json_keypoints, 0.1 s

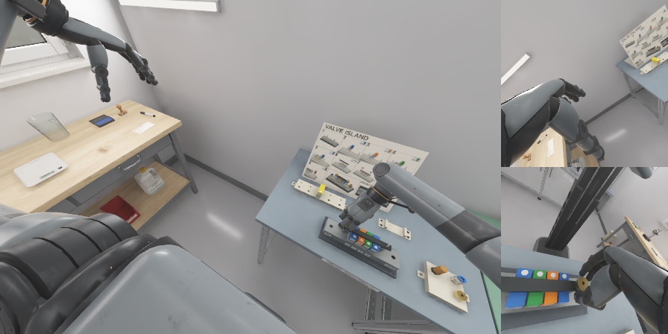R 541 -147 108, 2 1 -100, -86 52 -1, 30, tips 17 24 123, 26 70 125, 6 70 125, -13 40 66. L 330 509 553, 0 0 -100, -100 0 0, 96, tips 17 13 122, 29 -106 123, 6 -107 125, -18 -107 121. Base. Camera 119 41 719, 58 35 -73, 51 -86 0
{"right": {"points": [539.0, -148.6, 227.7, 562.3, -159.8, 107.9, 519.5, -133.9, 107.6], "thumb": [16.5, 23.7, 123.2], "index": [25.6, 70.0, 124.8], "middle": [5.6, 70.5, 124.5], "ring": [-13.1, 40.3, 65.9]}, "left": {"points": [330.1, 508.8, 672.6, 272.1, 508.9, 552.6, 388.1, 508.9, 552.6], "thumb": [16.9, 12.7, 121.9], "index": [29.1, -106.0, 123.5], "middle": [5.6, -106.9, 124.6], "ring": [-18.0, -107.0, 121.0]}, "base": [0.0, 0.0, 0.000]}

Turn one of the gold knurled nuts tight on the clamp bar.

{"right": {"points": [539.5, -147.1, 227.6, 561.6, -147.3, 107.9, 520.3, -146.5, 107.4], "thumb": [16.3, 27.3, 123.9], "index": [24.6, 64.0, 124.8], "middle": [5.6, 65.5, 124.5], "ring": [-13.2, 40.3, 66.8]}, "left": {"points": [329.4, 509.0, 672.7, 271.5, 509.0, 552.7, 387.5, 509.0, 552.7]}}
